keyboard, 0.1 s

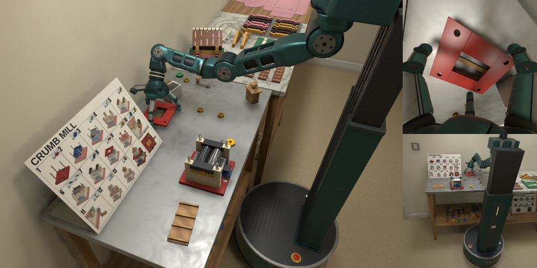R -180 810 990, 0 100 0, 30 0 95, 148, tips 0 -84 152, 73 42 152, -73 42 152. Base. Camera 1700, 0 69 72, 100 0 0

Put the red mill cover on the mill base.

> f1
